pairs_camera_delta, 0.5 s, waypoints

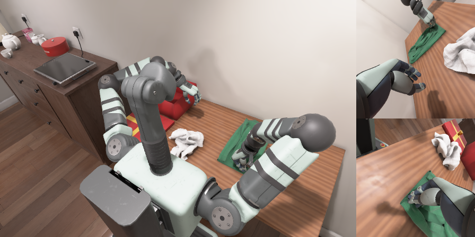R 275 213 969, 38 80 46, -71 -6 70, 0, tips 12 35 106, 18 41 105, 4 43 107, -10 39 102. L 69 -79 1131, 15 66 73, -93 -17 34, 18, tips 13 -24 105, 18 -54 106, 3 -55 106, -11 -54 102. Base. Camera 863, -11 -73 -67

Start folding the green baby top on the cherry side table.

R: position x=-6 y=-5 z=+1 rotation rx=+0.1 ry=+0.0 rz=+0.0 thumb thumb_x=+5 thumb_y=+36 thumb_z=-18 index index_x=-4 index_y=-20 index_z=-11 middle middle_x=+1 middle_y=-13 middle_z=-7 ring ring_x=+0 ring_y=+1 ring_z=+0 | L: position x=+0 y=+0 z=+0 rotation rx=+0.6 ry=+0.5 rz=+0.6 thumb thumb_x=+0 thumb_y=+1 thumb_z=+0 index index_x=+0 index_y=+0 index_z=+0 middle middle_x=+0 middle_y=+0 middle_z=+0 ring ring_x=+0 ring_y=+0 ring_z=+0 | base forward=+0 left=+0 turn_left=+0.0
